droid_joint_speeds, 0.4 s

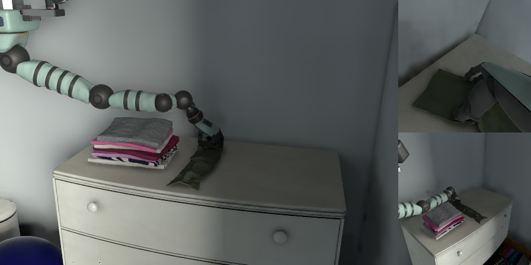R joints -8 62 33 -18 -60 26, 758 188 864, -8 22 -97, 99 10 -6, 43, tips 15 9 124, 25 91 125, 5 44 74, -11 40 66, -27 38 59. Torso joints 332. Base. Camera 1130 -1313 1447, -26 91 -32, 96 27 1

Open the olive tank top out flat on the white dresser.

[0.01, -0.09, 0.18, -0.06, -0.07, 0.05, 0.42, 0.000, -0.015, 0.000, 0.001, 0.012, 0.002, 0.000, 0.000, 0.000, 0.000, 0.000, 0.000, 0.000, 0.000, 0.000, 0.000, 0.000, 0.000, 0.000]
